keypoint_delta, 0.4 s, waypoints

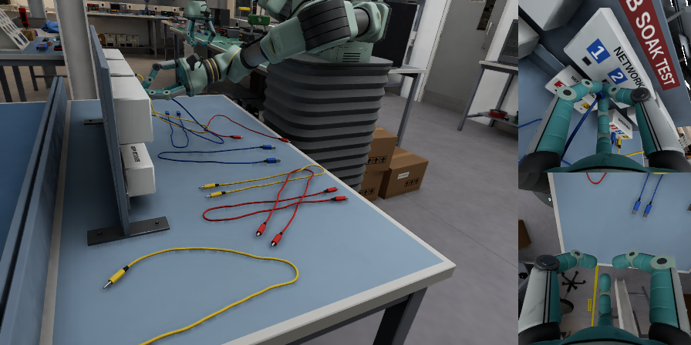R -217 153 1287, 0 100 0, -100 0 -4, 25, tips 0 -21 133, 18 10 132, -18 11 132. L -259 202 798, -88 24 -41, -28 -96 2, 6, tips 0 4 143, 11 -6 146, -12 -10 143. Base. Camera 384, 4 46 89, 100 -8 0

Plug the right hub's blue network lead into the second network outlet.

R496502499496499500505500501t500500500i500500500m499501500 L482500489500505505494493510t500494497i482508490m513510493 B500500499
